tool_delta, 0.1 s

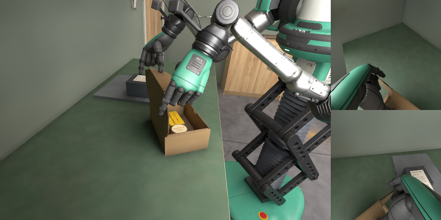R -50 219 645, -10 85 -52, -74 29 61, 60, tips 15 -5 125, 15 97 126, 6 44 75, -10 40 66, -21 39 60. L 13 219 430, -34 85 39, 32 -28 90, 59, tips 15 4 124, 15 -97 126, 6 -43 74, -10 -40 66, -22 -39 59. Base. Camera 425, 1 51 86, 100 -2 0

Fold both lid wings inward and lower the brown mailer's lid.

R496501503487498510483t500512500i500489500m500501500r500500500l501500499 L496501502513498490483t500487500i500511500m500500500r500500499l500500500 B500500500
